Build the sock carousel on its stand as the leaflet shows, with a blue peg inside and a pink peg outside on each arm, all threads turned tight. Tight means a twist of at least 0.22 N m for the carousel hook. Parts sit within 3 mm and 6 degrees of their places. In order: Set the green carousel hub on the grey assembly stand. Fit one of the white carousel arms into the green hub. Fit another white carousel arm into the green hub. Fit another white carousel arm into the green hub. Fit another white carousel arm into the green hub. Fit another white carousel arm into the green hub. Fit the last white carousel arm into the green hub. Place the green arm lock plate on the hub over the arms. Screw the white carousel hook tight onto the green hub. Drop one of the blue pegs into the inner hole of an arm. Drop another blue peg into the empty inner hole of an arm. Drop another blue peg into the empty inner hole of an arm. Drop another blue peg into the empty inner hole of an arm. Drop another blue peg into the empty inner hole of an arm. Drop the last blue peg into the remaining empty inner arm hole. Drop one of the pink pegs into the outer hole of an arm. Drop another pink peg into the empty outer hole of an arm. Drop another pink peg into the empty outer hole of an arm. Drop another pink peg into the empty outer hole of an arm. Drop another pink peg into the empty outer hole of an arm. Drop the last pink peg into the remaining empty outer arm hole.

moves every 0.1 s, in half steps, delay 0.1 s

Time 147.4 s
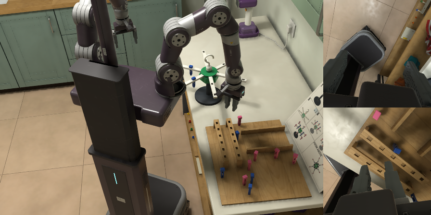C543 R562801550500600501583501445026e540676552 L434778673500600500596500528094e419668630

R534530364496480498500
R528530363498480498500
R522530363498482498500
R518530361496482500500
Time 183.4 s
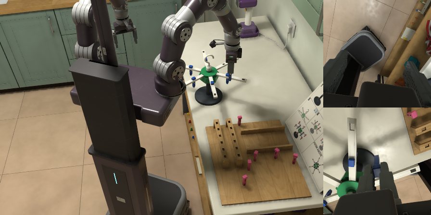C543 R563780614501600499497499400013e527670583 L433778673500600500596500528094e419668630

R490490638502428502500
R493512632502430502500
R493528620502438500500
R493534586504454500500
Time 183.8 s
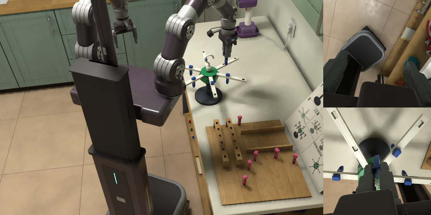C543 R561781641500600499545499411013e528680598 L433778673500600500596500528094e419668630

R495532552504472500500
R497518522504486498500
Re507498514
Re507492510
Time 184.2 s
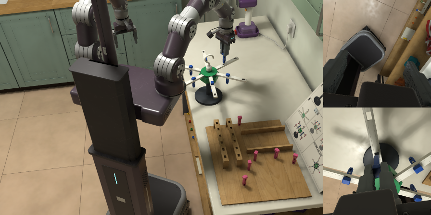C543 R561786648501600501556500417013e528685603 L433778673500600500596500528094e419668629

hold
hold
hold
R500498500
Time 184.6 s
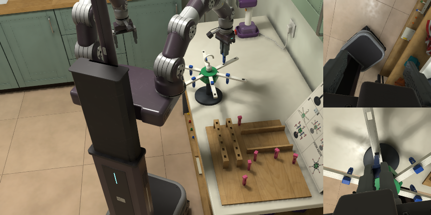C543 R561786648501600501556500417013e528685603 L433778673500600500596500528094e419668630

Re509494511
hold
Re507494510
Re507494510
Re505496510
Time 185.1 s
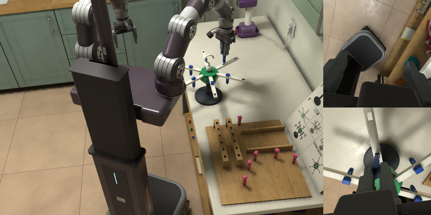C543 R561785648501600501556500417013e529685603 L433778673500600500596500528094e419668630

hold
hold
R498502496498500500500
R498504496
R498504498
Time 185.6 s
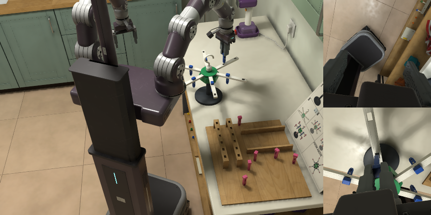C543 R561786648501600500556499417013e529685603 L433778673500600500596500528094e419668630

R498504498
R498508498
R498516498
R498528498
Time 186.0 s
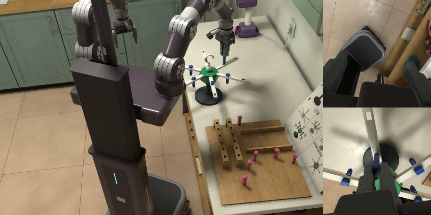C543 R561788648501600499556499417013e529687604 L433778673500600500596500528094e419668630

R500538498
R500540498
R500538498
R498530498
